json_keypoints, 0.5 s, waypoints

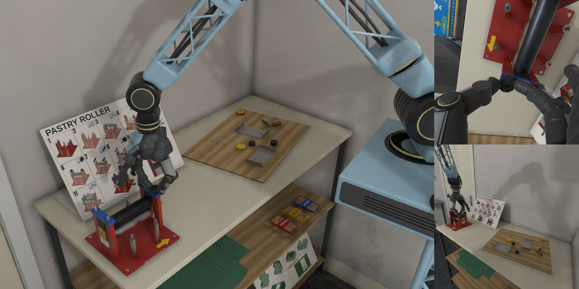R 621 386 1018, -1 0 -100, 99 14 -1, 20, tips 0 -23 175, 30 96 176, 0 21 178, -30 96 176. Camera -66 1014 1707, 51 -68 -52, -80 -60 -1
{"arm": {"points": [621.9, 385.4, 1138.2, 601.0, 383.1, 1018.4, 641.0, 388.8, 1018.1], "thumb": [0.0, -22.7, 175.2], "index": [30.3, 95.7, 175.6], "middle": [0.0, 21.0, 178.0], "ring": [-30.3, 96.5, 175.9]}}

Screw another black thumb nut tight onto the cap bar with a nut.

{"arm": {"points": [620.3, 384.8, 1138.7, 611.7, 394.8, 1018.8, 627.8, 375.1, 1018.7], "thumb": [0.0, -7.7, 169.4], "index": [30.3, 95.3, 175.8], "middle": [0.0, -6.2, 165.8], "ring": [-30.3, 96.1, 176.1]}}
